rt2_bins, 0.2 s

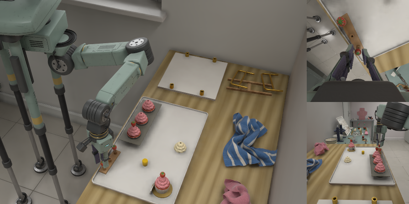R 486 -414 880, -1 0 -100, 73 -68 0, 24. Camera 783 -1217 1940, -10 73 -68, 99 14 0

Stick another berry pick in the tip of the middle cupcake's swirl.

0 128 128 127 128 128 128 204
